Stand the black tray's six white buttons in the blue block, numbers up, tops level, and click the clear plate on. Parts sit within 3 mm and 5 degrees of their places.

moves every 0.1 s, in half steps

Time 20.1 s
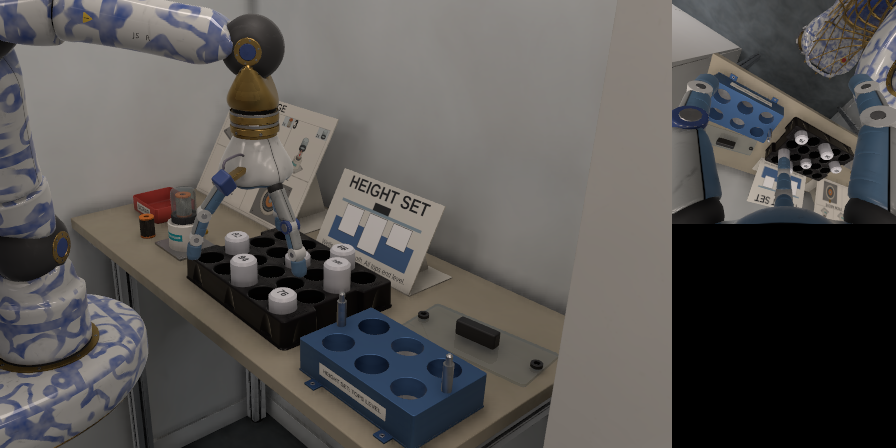C522 R478593457500600500432500573142t500418647i571541647m429541647e397525463

hold
B503496500
B510486500
B520473500
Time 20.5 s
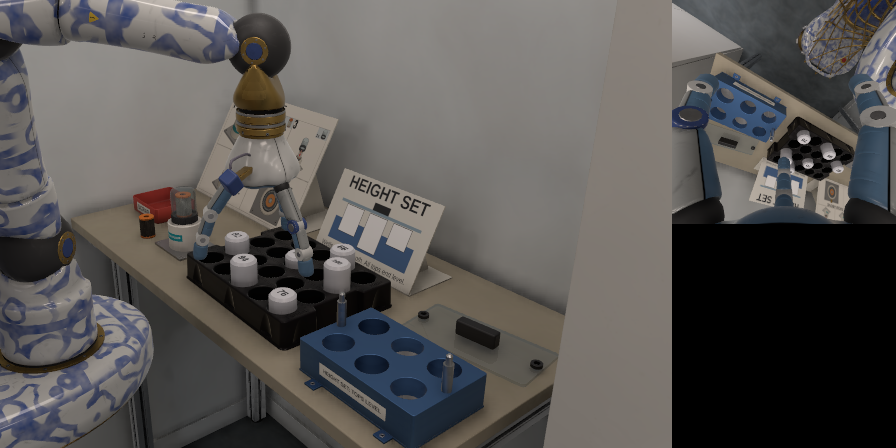C522 R482593457500600500432500573142t500418647i571541647m429541647e400525463

B528463500
B532457500
B531457499
B527463499
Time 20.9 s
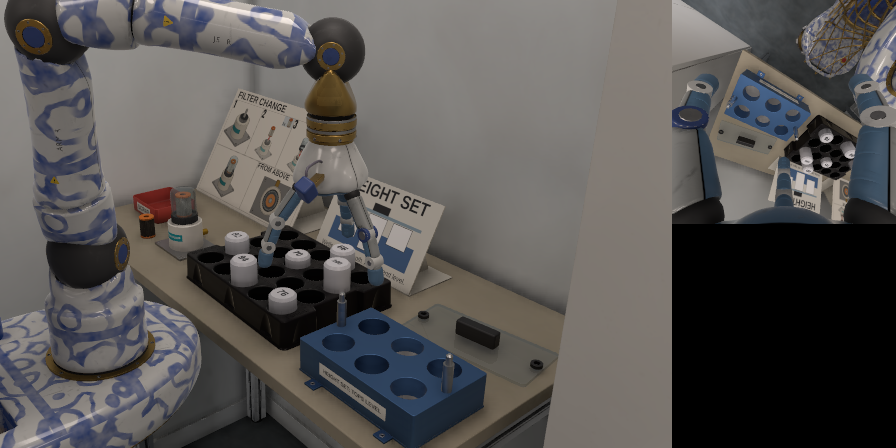C522 R504593452500600500432500574142t500418647i571541647m429541647e420525459

B519473500
B509487500
hold
hold
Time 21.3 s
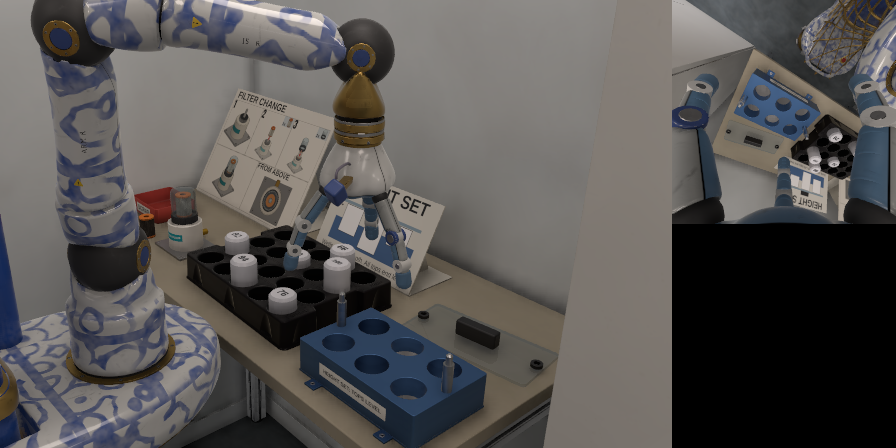C522 R509593451500600500432500574142t500418647i571541647m429541647e429525457

hold
hold
hold
hold
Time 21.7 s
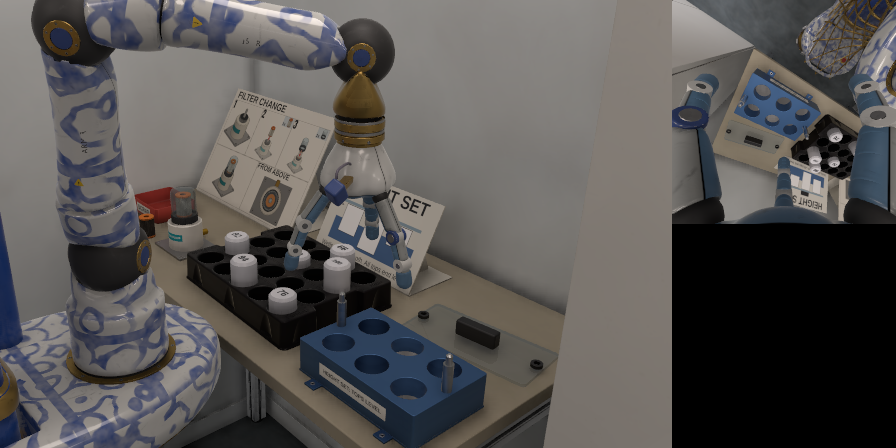C522 R510593451500600500432500574142t500418647i571541647m429541647e429525457

hold
R499504513t500502500i498499500m502499500
R499510530500502500500t500508500i493496500m507496500
R496518553500508500500t500512500i490494500m510494500
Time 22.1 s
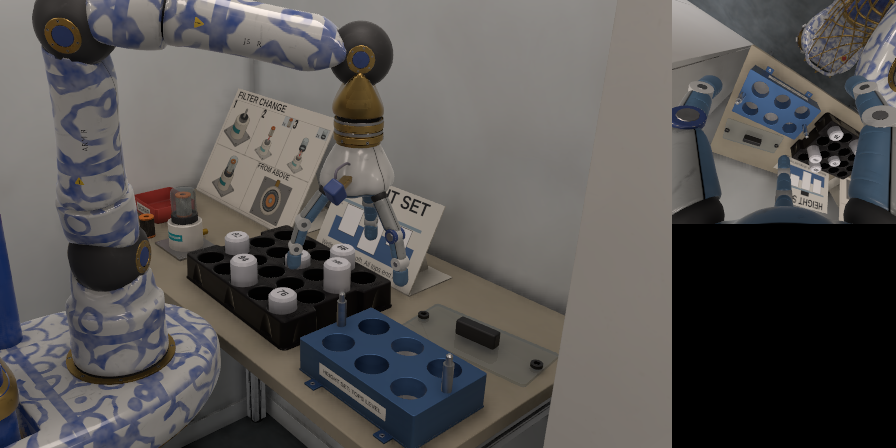C522 R509595456500600500433500574136t500424647i566538647m434538647e429524459

R494522570500512500500t500511500i491495500m509495500
R493526586500516500500t500508500i491495500m509495500
R495530596500520500500t500506500i491495500m509495500
R493532601502522499500t500505500i491495500m509495500
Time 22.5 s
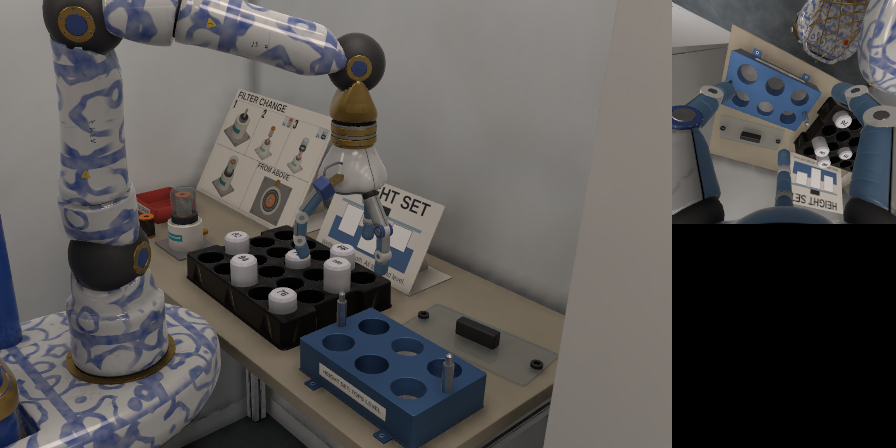C522 R509601474500600499443501582110t500435647i554531647m446531647e429523466

R493530601502524499500t500506500i491495500m509495500
R493530601502526499500t500507500i491495500m509495500
R493530603503526501500t500507500i497498500m503498500
R492530603503526501500t500508500i496498500m504498500
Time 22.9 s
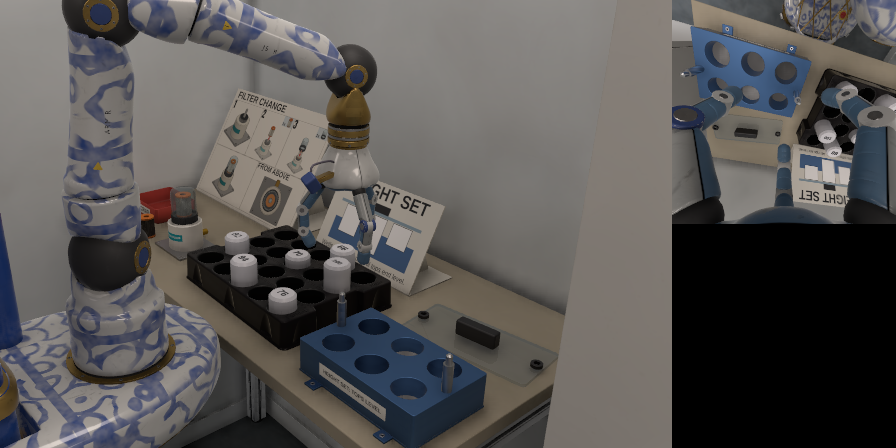C522 R507607495500600499459500591092t500443647i546527647m454527647e431522476

R493530603502528499500t500504500i500500499m500500499
R493530601502528499500t500502500i490494499m510494499
R493532601502526499500t500498500i499499500m501499500
R495532600502524499500t500503499
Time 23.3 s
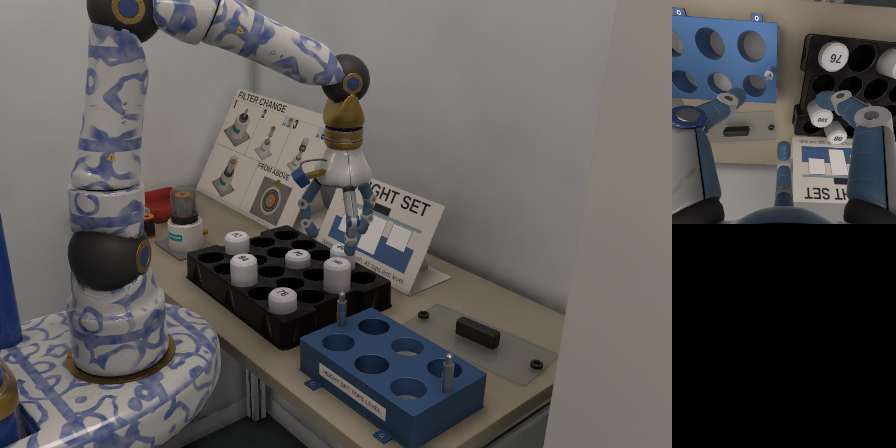C522 R506614517500600499478501597084t500446647i541524647m459524647e433524490

R495534600502524499500t500508499i493496499m507496499e504518584
R494540598502524499500t500515498i482490496m518490496
R494544594502522499500t500502500i501500500m499500500
R494546577502516499500t500496501i509505501m491505501
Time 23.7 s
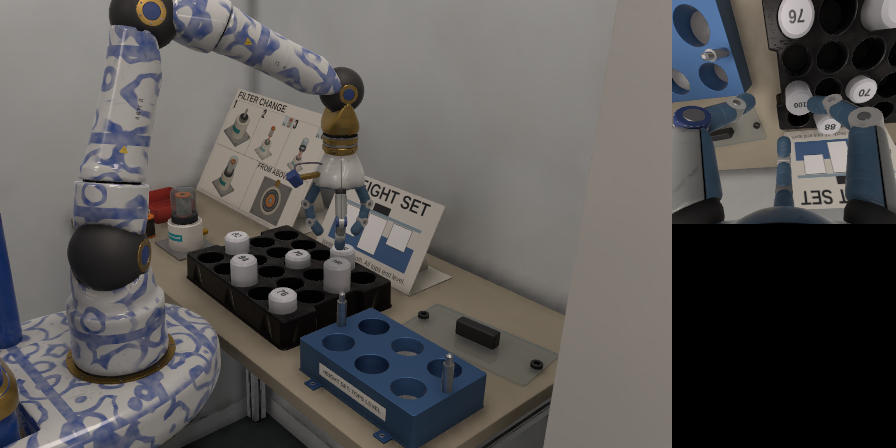C522 R505623537500600499494501600067t500455646i535520646m465520646e434528508

R496548559502512499500t500493501
R498542535
R500532513
R501516502
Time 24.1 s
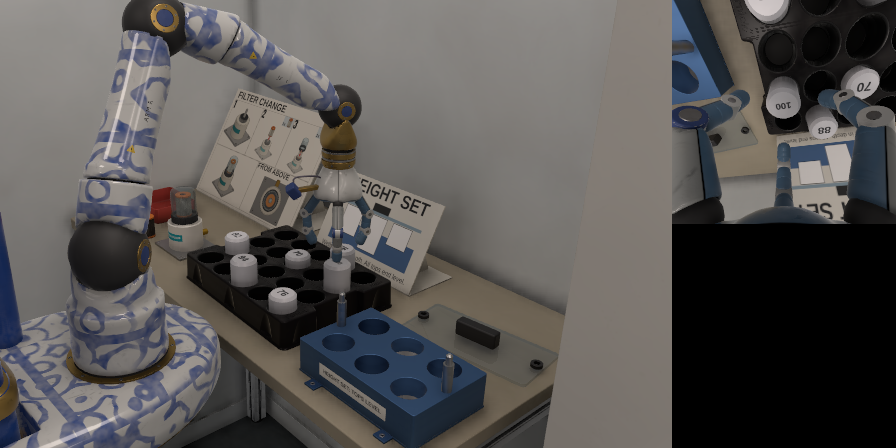C522 R504631543500600499498501600083t500450647i543525646m457525646e436532517

R501506497502500499500
hold
hold
hold
hold
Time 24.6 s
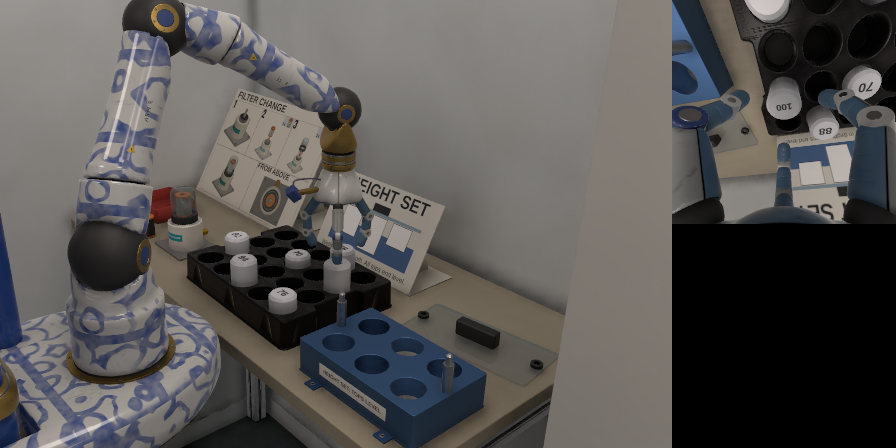C522 R504631543500600500498500600084t500450647i543525646m457525646e436532517

R503516501t500506500i495497500m505497500
R504532500t500511500i490495500m510495500
R503544501t500512500i489494500m511494500
R502544499t500512500i490494500m510494500
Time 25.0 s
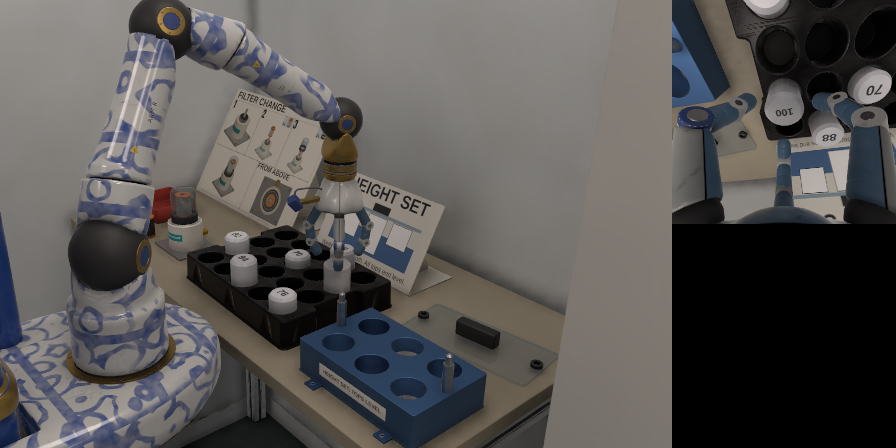C522 R505637543500600500498500600065t500460647i536521647m465521647e438534519

R500534500t500512500i490494500m510494500
R500520500t500502499i497498499m503498499e501510515
R500508500t500506498i491495498m509495498
Rt500511496i486492495m513492495
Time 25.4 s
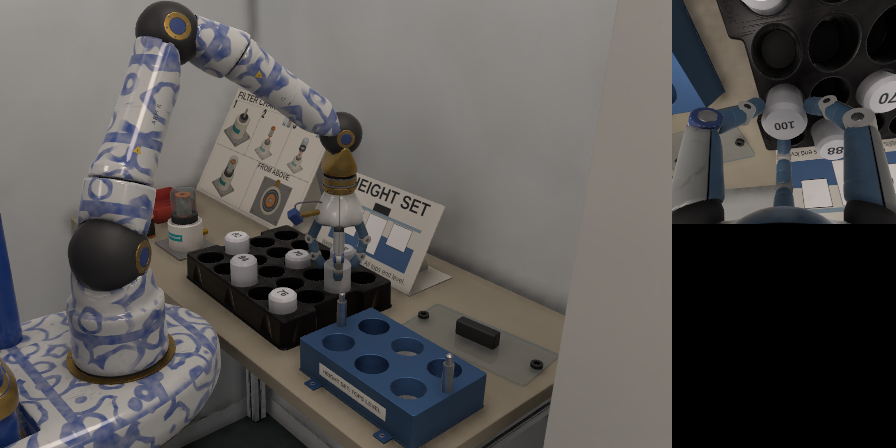C522 R505642543500600500498500600048t500468646i528516646m473516646e439536522

Rt500514496i483490494m516491494
hold
R500496500i485491494
R500482500
R500464500m515492494
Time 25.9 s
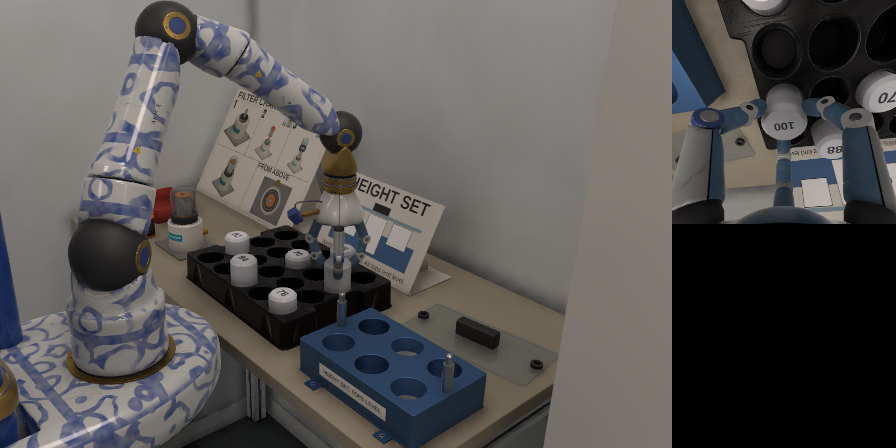C522 R505641543500600500498500600044t500470646i526515646m474515646e439536522

R500438500
R501418497500502500500
R507406489500512500500
R514404475500522500500
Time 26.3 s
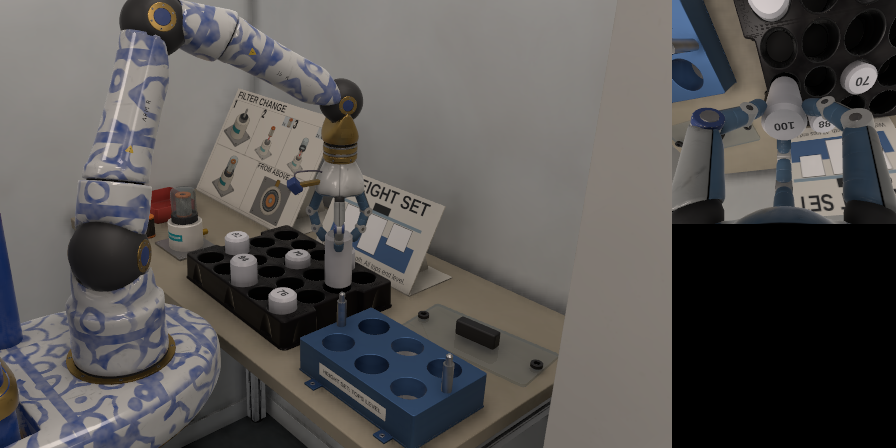C522 R506625542500600500501500600044t500470646i526515646m474515646e435531514

R527416453500530500500e496486472
R537436433498536501500
R541464421498538501500
R541486414501538502500
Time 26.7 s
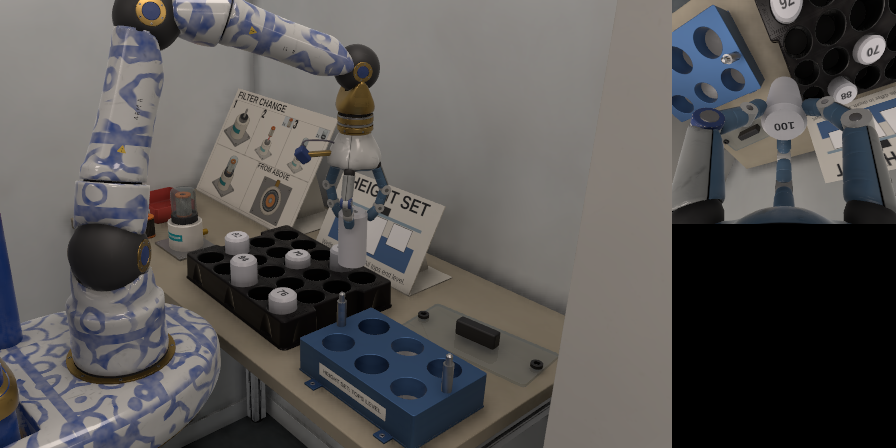C522 R512611529500600500525500597044t500471646i526515646m474515646e436529508

R537506411500538500500
R535522410498538501500
R528534415498534501500
R522540428499526498500e526510512
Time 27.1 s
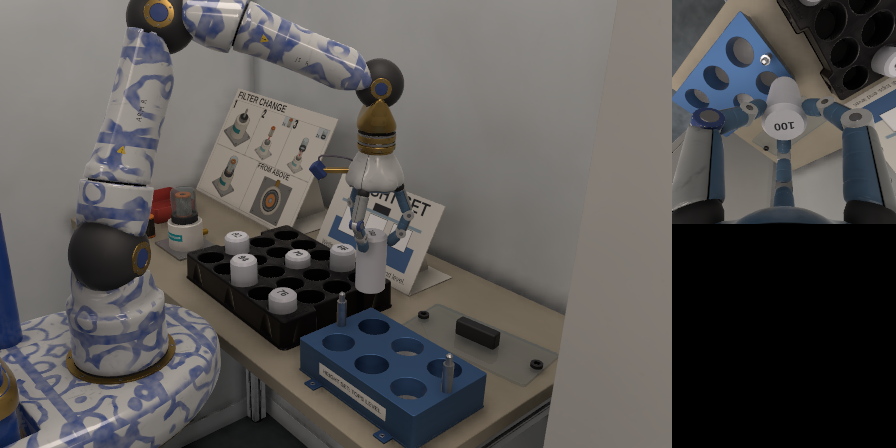C522 R519615511499600500550500587044t500471646i526515646m474515646e441529507

R512540453499518498500
R505532479
R502520493498504501500
hold
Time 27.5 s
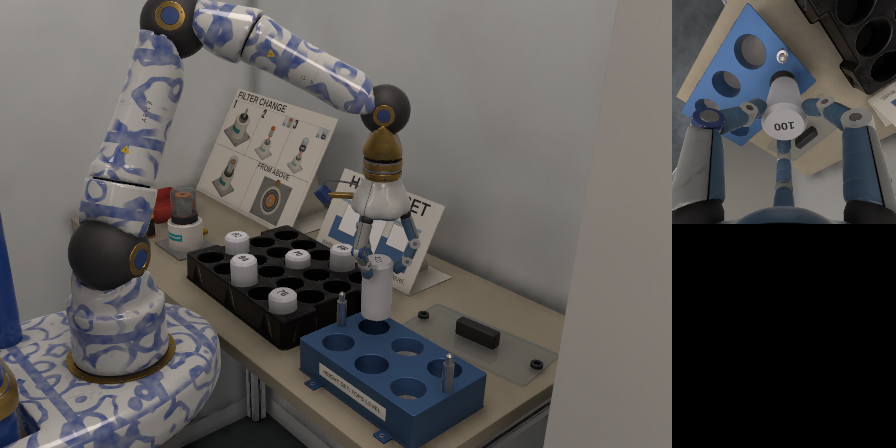C522 R521622504500600500557500582044t500471646i526515646m474515646e445531510

R500498500499500498500
hold
hold
R500508500
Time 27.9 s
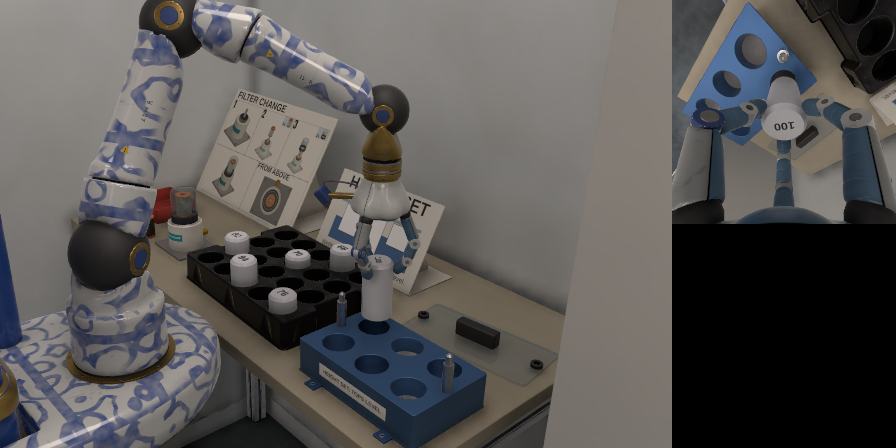C522 R521622504500600500557500582044t500471646i526515646m474515646e444531510

R498514501
R498518501
R498518501
R498518501
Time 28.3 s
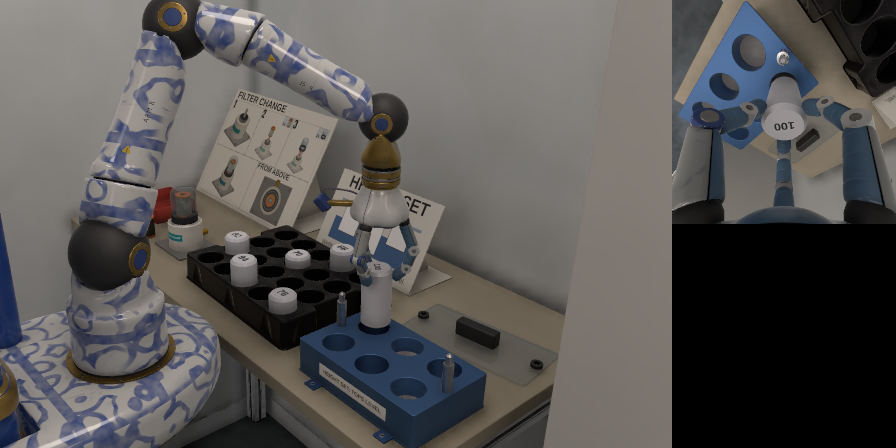C522 R521626504500600500557500582044t500471646i526515646m474515646e445532511

R497518499
R497520499
R500522500
R500530500
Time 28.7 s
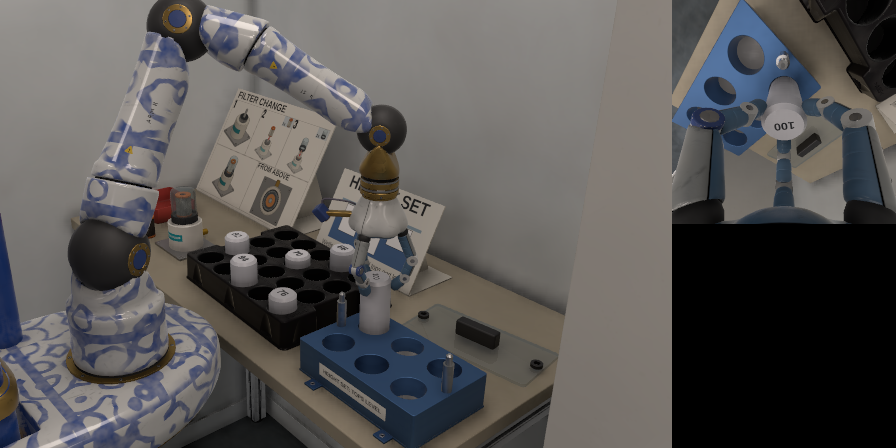C522 R520630504500600500557500582044t500471646i526515646m474515646e447533512

R500540500499500503500
R500546500
R500544500500500500500
R499532498m516493494
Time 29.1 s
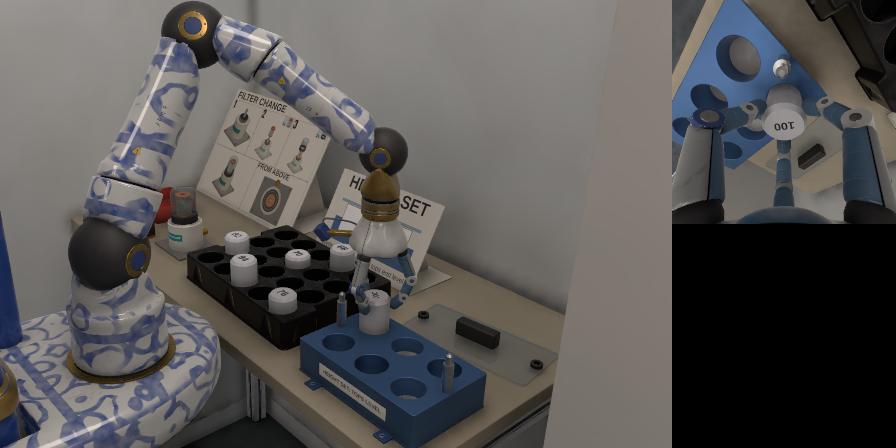C522 R520639505499600499557501582044t500471646i526515646m474515646e451536515

R499520498e506510511
R500510500
hold
hold
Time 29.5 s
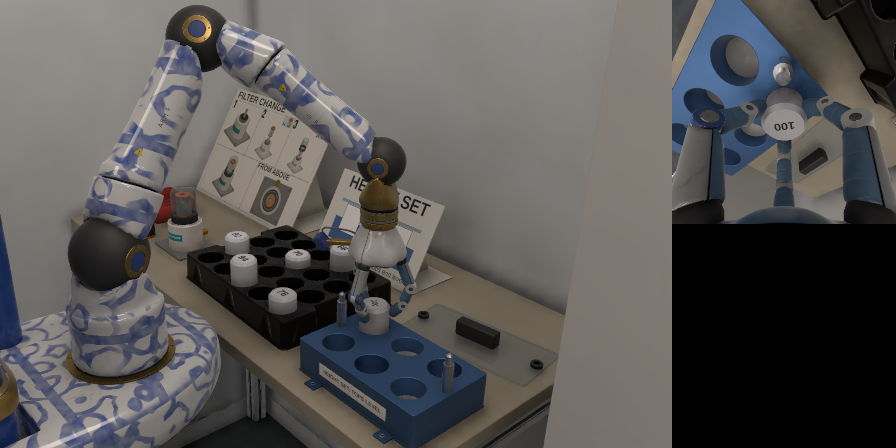C522 R520642504500600500557501582044t500471646i526515646m474515645e452537516

Rt500509497i488494496m512494496
R501500502t500503499i496498499m504498499
R500496500t500499500i501500500m499500500
R500492500t500499500i501500500m499501500
R500480500t500498500i501501500m499501500
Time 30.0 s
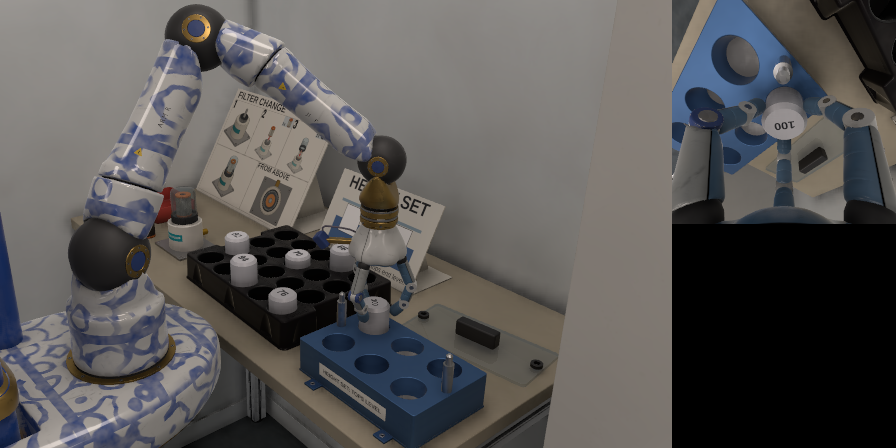C522 R520641504500600500557501582048t500469646i528516646m472516646e451537516

R499466503t500498500i501501500m498501500
R495456504t500494500i505503500m495503500
R489450506t500489500i510506500m490505500
R470452522t500485500i513508500m486507500
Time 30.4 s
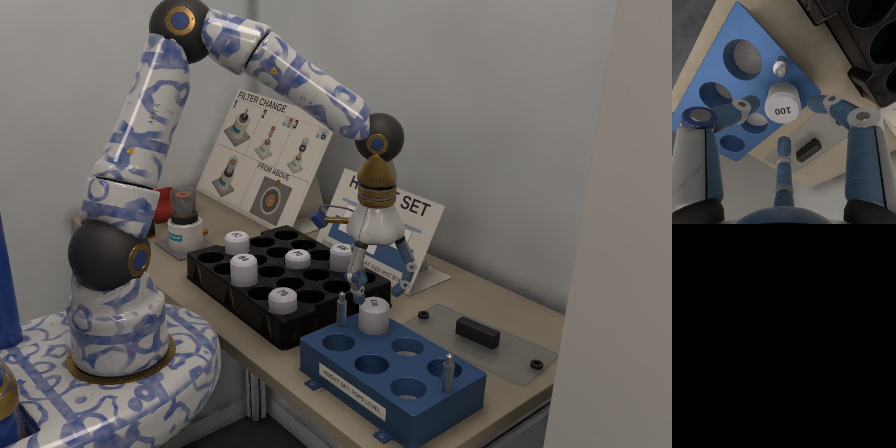C522 R519631506500600500557500582064t500460646i535520646m466520646e447533513

R448458539t500488500
R426470553e431472468
R415480559i503501500e430472460
R410488563m499501501e439474450
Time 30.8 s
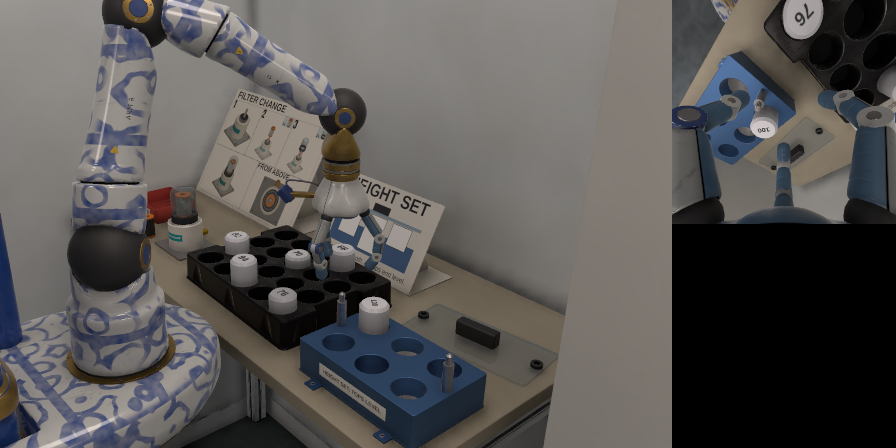C522 R503626517500600500557500582083t500450646i543525646m457524646e433527505

R409492564e452478441
R409498566e468482437
R407502567e485486437
R409506564501500502500e503490439
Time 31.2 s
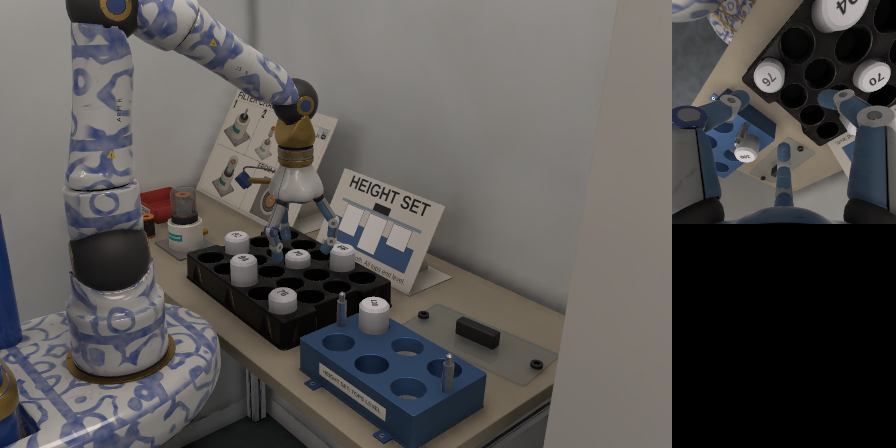C522 R485626531500600499557500582083t500450646i543525646m457525647e426523492

R410510563e519494448
R410512563e509498478
R418516560e480500514
R428522553e458504541
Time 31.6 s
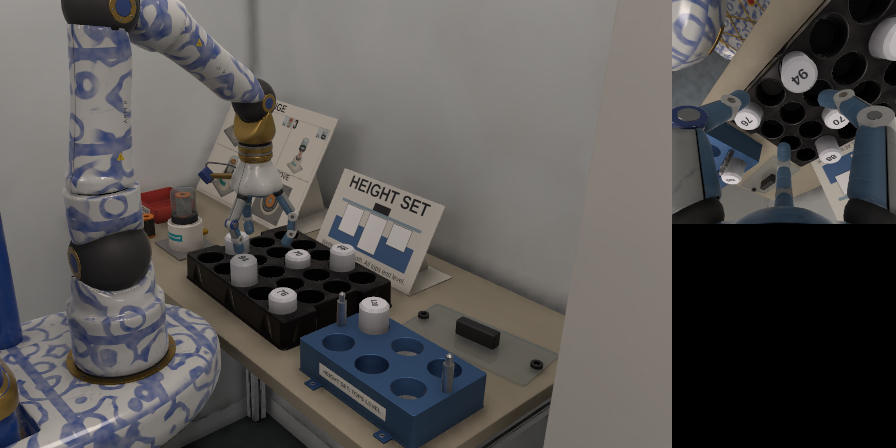C522 R467629544500600499557500582083t500450646i543525646m457525647e426523488

R446528539e454506549
R472532521e465508543
R490530508e480508533
R498518501e492504518
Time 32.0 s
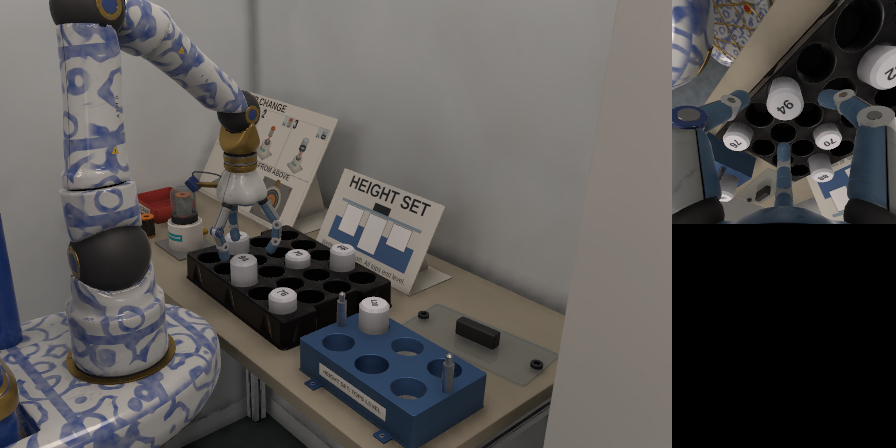C522 R461635548500600499557501582083t500450646i543525646m457525647e418525498

R500506500
R502500499502500499500
hold
hold
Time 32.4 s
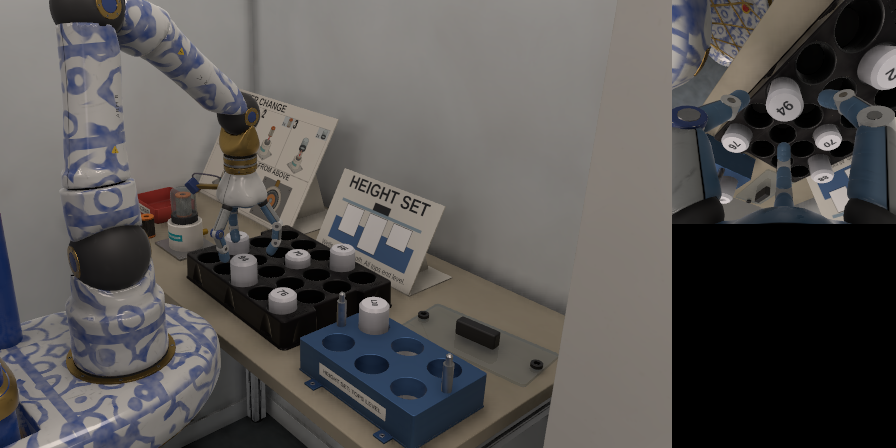C522 R461635548500600500557500582083t500450646i543525646m457525647e418525498

R500512500t500503501i497499501m502499500
R499526498t500508501i493496501m507496500
R499534498t500512500i489494500m510494499
R500534500t500512500i490494500m510494500
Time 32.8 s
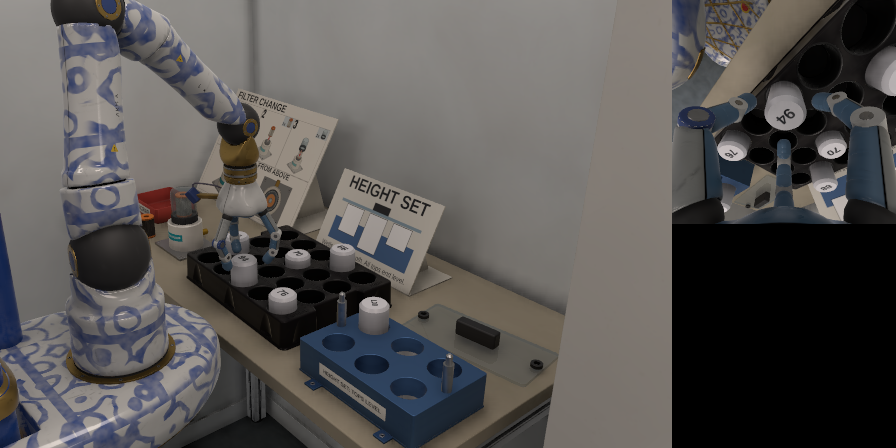C522 R461641548500600500557500582065t500460647i535520647m464521646e417526502

R500526500t500513500i489494500m511494500
R500516500t500507500i490494500m510494500
Rt500506500i495497500m505497500
Rt500501500i499499500
Rt500506498i493496497m506497498
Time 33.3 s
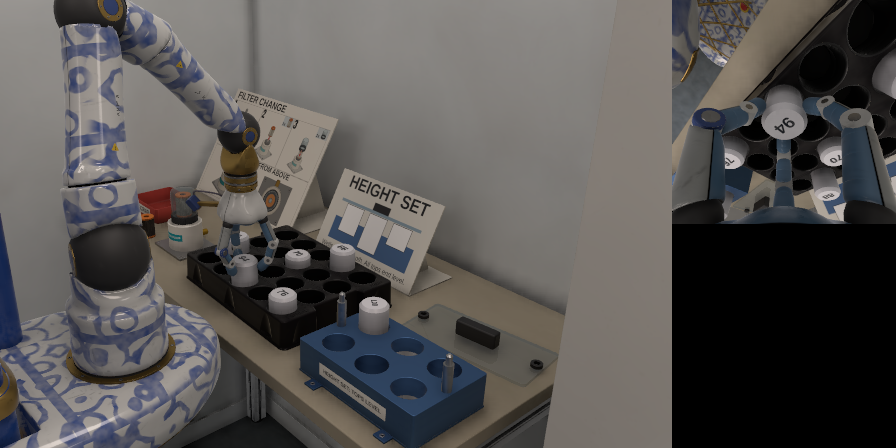C522 R461643548500600500557500582047t500469647i528516647m472516647e416527506

Rt500511496i486492494m513493495
R500498500t500514495i482490493m517490493
R502486499
R500468500i484490493
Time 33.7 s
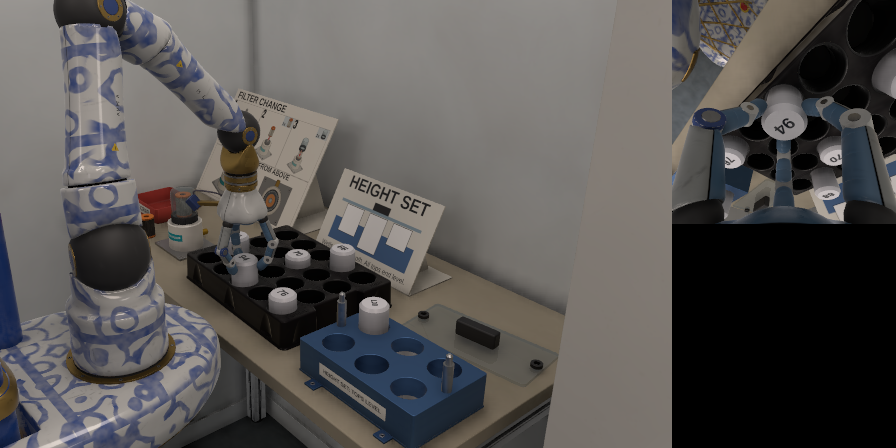C522 R461642548500600500557500582044t500471646i526515646m473515646e416527505

R500446500
R500432500
R504426499
R509430490
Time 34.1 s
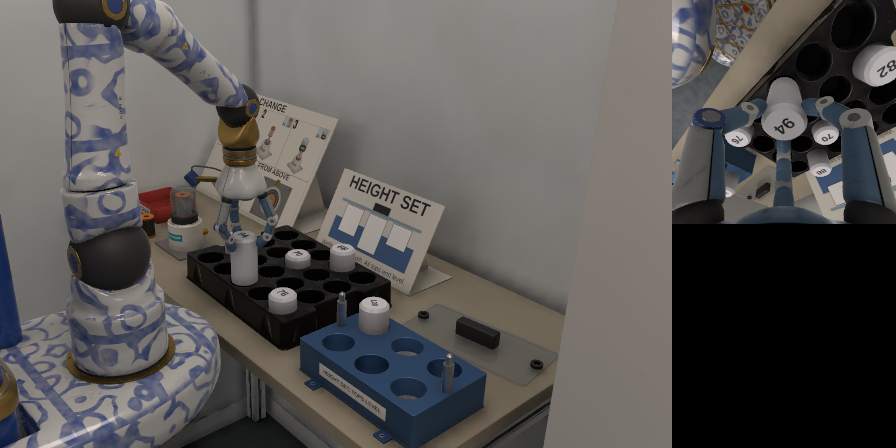C522 R461629548500600501557499582044t500471646i526515646m473515646e423523491

R525438469498500501500
R541444449
R551454430e572522390
R551464419e548526395
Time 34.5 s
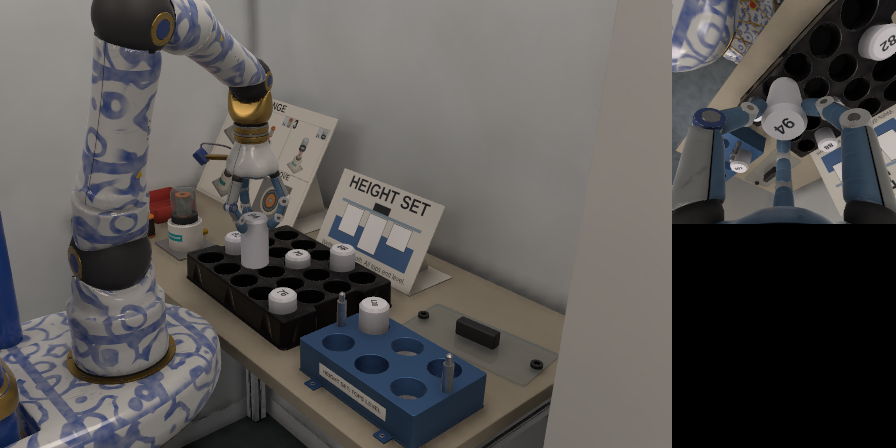C522 R469618538500600501557500582044t500471646i526515646m473515646e443525467

R552476410e528528404
R553482408e514528412
R554490410e506528423
R558494410e500528432
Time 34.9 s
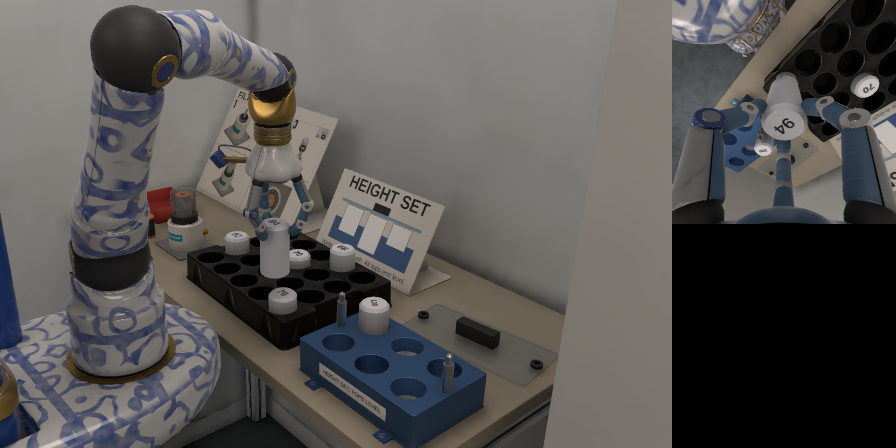C522 R480614520500600501557499582044t500471646i526515646m473515646e447531448

R561500411e497526439
R562502413e496526448
R563506417e497524456
R565510418i484491493m517492493e499522464
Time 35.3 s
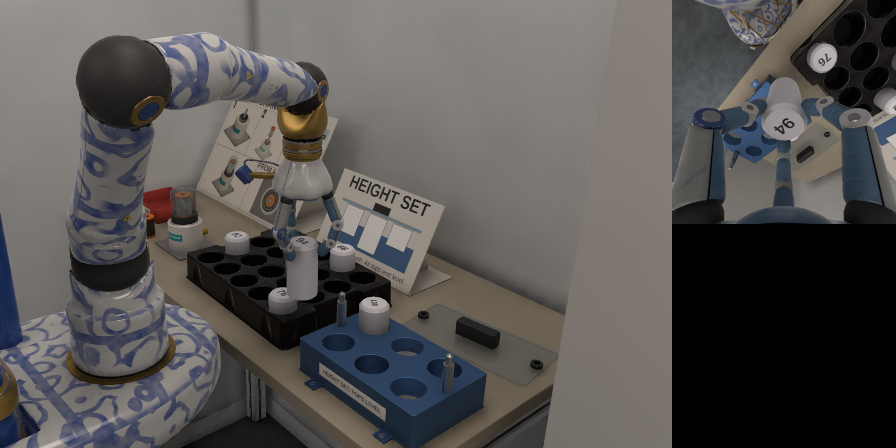C522 R492615501500600501557500582044t500471646i526515646m473515646e447538436

R569514421e506522470
R574516423e512522474
R576522429e519524478
R574526436
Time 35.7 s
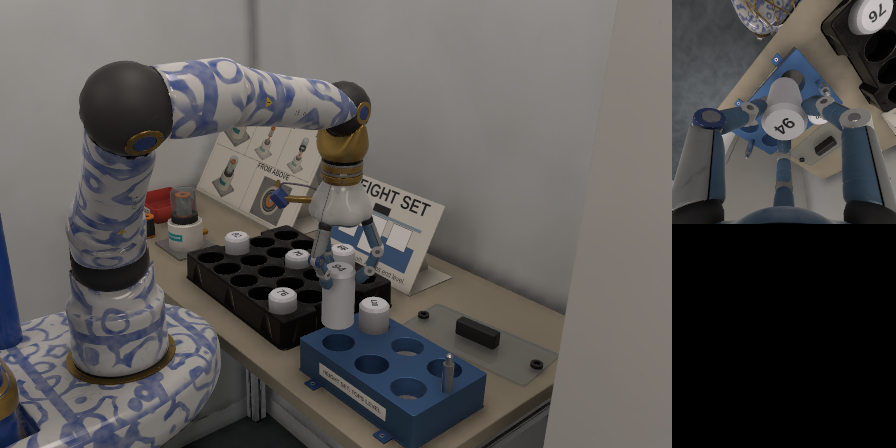C522 R507618485499600500558500582044t500471646i526515646m474515646e450543429

R564528448
R553526463
R535526479
R517524489
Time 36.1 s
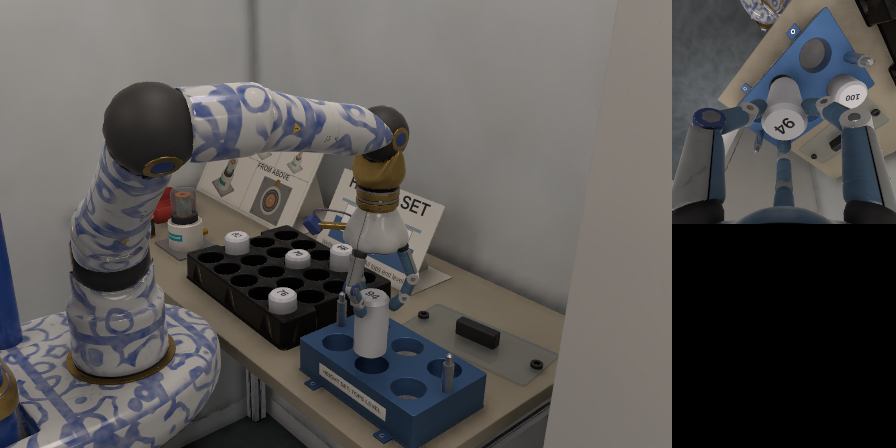C522 R518625477499600500558501582044t500471646i526515646m474515646e456547428

R503514497
hold
hold
hold
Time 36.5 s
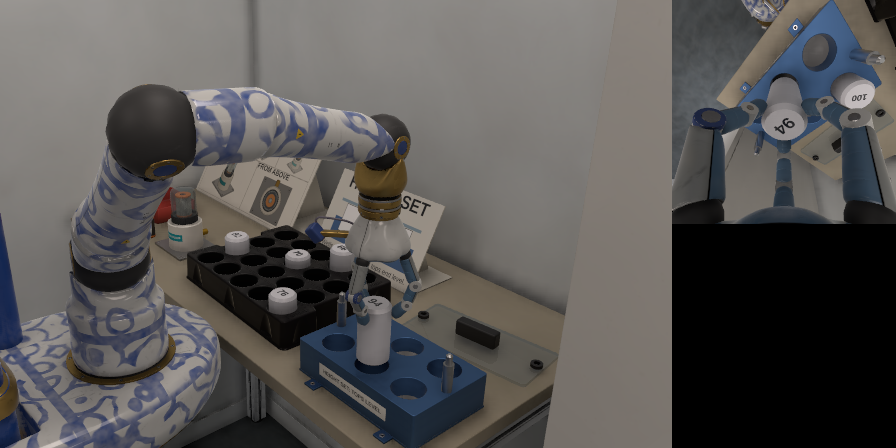C522 R518626476500600500558500582044t500471646i526515646m474515646e456548428

hold
R500506500
R499514503
R499520503
R498520501i483492493
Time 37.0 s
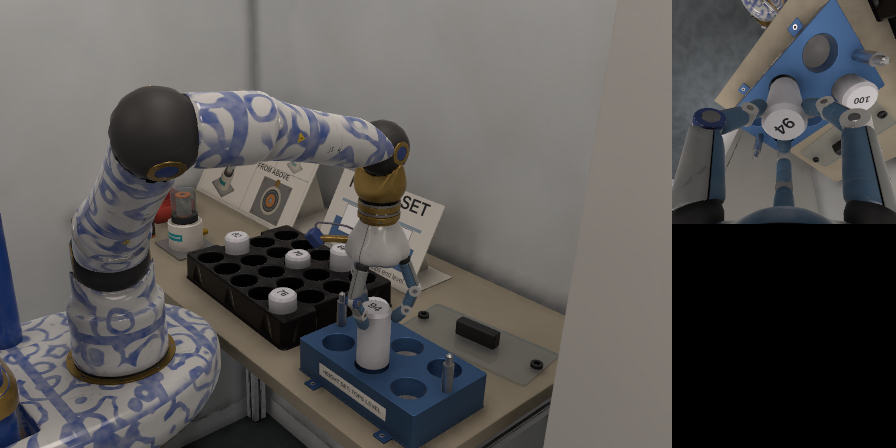C522 R518629477500600500558500582044t500471646i526515646m474515646e457548428

R499526498
R499534498
R500542500e517516494
R499546503e519518493
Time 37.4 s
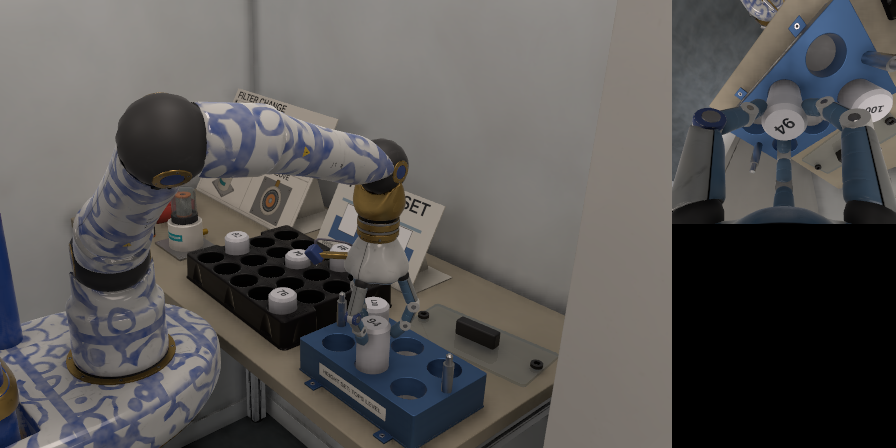C522 R518636477500600500558501582044t500471646i526515646m474515646e460550427

R500538500
R500524500
R498510501
hold
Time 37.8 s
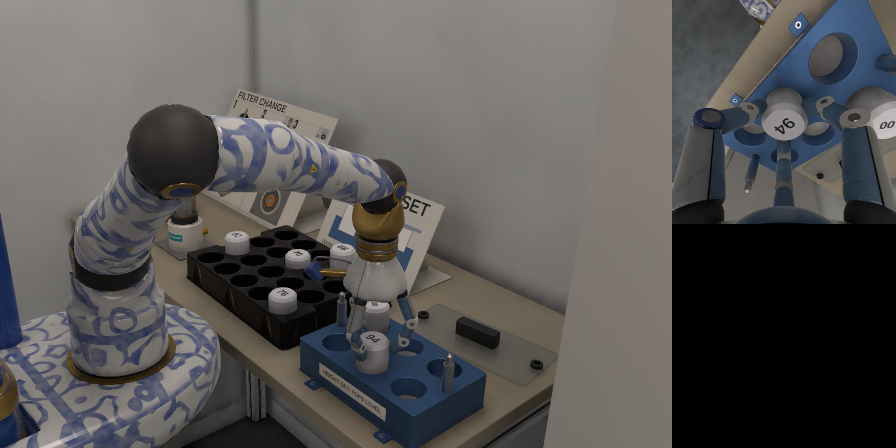C522 R518642477500600500558501582044t500471646i526515646m474515646e462552426

R500500500
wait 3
R500502500
R500504500
hold
R500504500
hold
hold
Rt500506498i492496497m508495497
R502502499t500499500i500500501m501500500
R502500499i501500500m499500500
R500496500t500499500i501501500m499501500
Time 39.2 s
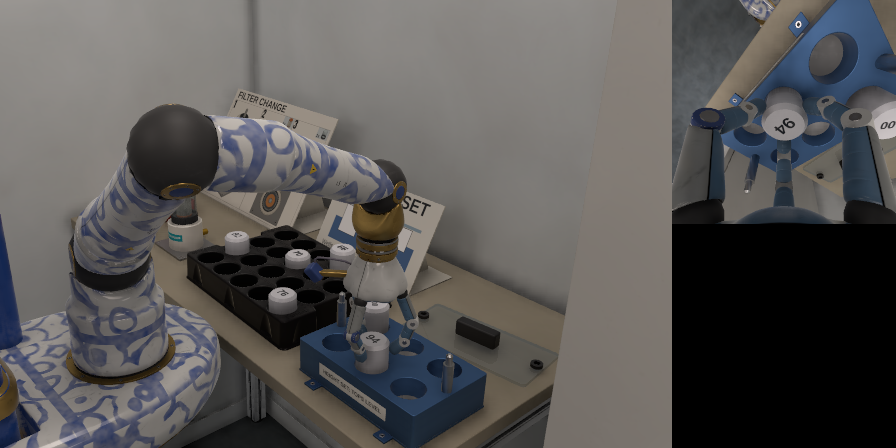C522 R518642477500600500558500582047t500469646i528516647m473516646e462552426

R500484500t500498500i501501500m498501500
R500470500t500497500i502501500m498501500
R499458503t500491500i507504500m493504500
R499454509t500487500i511507500m489507500
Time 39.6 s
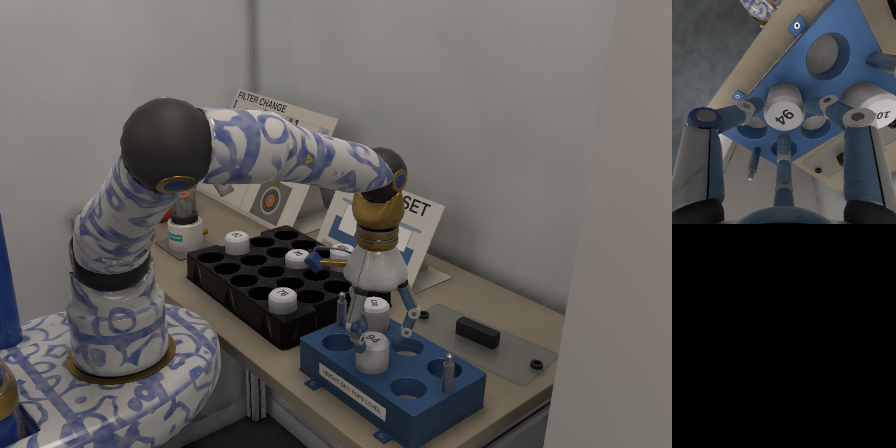C522 R518637477500600500557500582054t500465646i530518647m469518646e460550427

R496456529t500485500i513507500m487507500
R494464551i509505500
R491474578
R488482594e535486549
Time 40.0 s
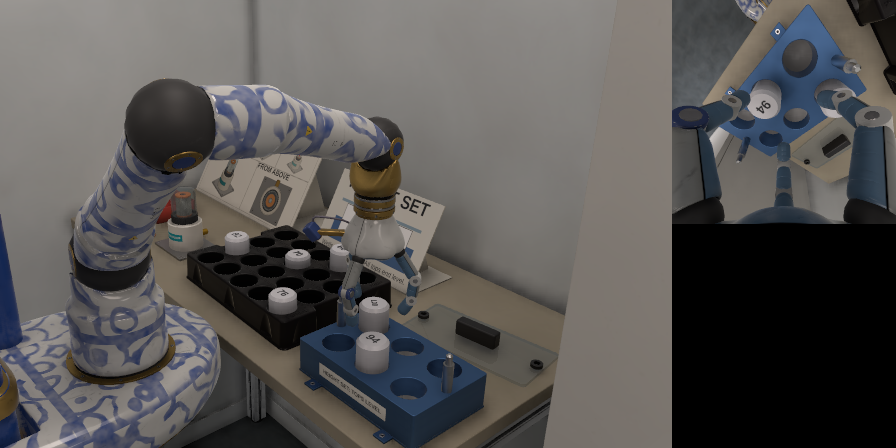C522 R517629487500600499558500582082t500451646i542524647m457524646e461546433

R486488601e541490553
R487492603e542492557
R487496603e540494562
R487498603e540498566
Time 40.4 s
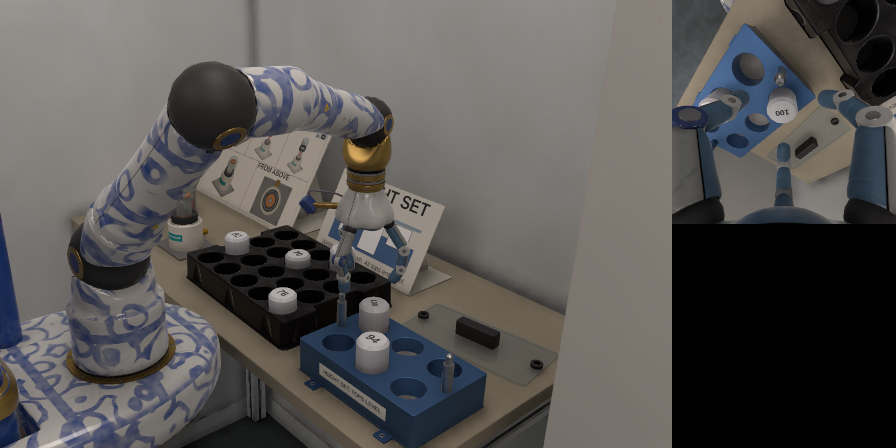C522 R515627508500600499558501582083t500450646i543525647m457525646e470544445

R485500604e540500568
R485502604e539504571
R486504606e538508573
R486504606
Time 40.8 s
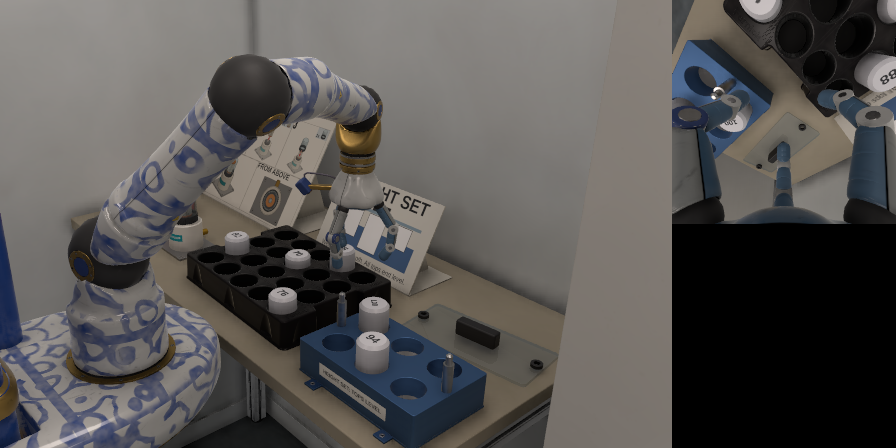C522 R512628530500600499558501582083t500450646i543525647m457525646e478545460

R486504606
R486508601
R486512601
R488516594
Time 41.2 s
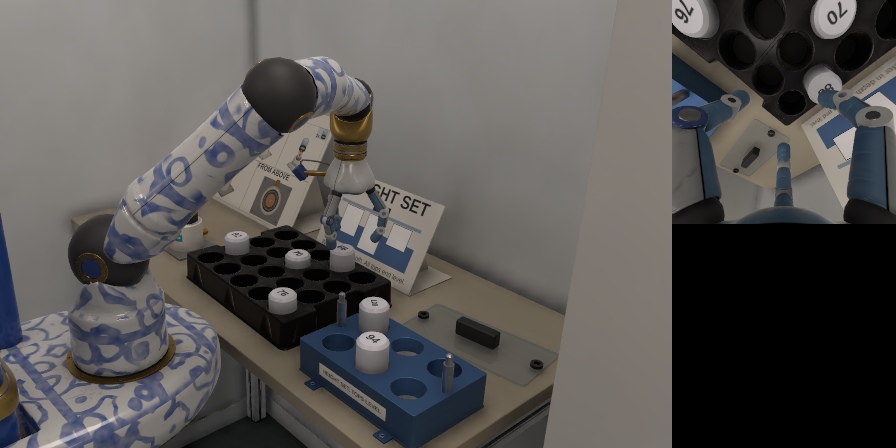C522 R509629552499600499558501582083t500450646i543525647m457525646e485549478

R490522576
R493526556
R497528531504500499500
R500526511
